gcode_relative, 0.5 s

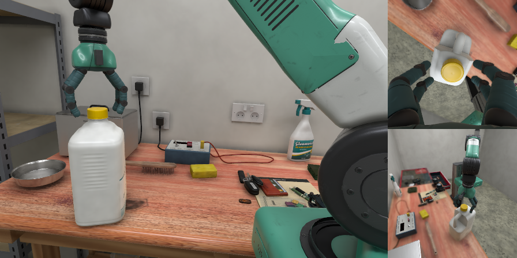R 489 -348 272, 0 0 -100, -84 -54 0, 82, tips 19 -49 147, 18 48 147, -18 48 147, -18 -49 147. Camera 269 215 381, -3 -97 -26, -100 2 4

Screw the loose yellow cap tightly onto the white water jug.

G91 G1 X-0.1 Y0.0 Z53.5 A0.0 B0.0 C0.0 S85.9
M100 (thumb) -1.1 1.1 0.3
M100 (index) 0.0 -1.1 0.6
M100 (middle) 0.0 -1.2 0.5
M100 (ring) 0.0 3.6 0.4
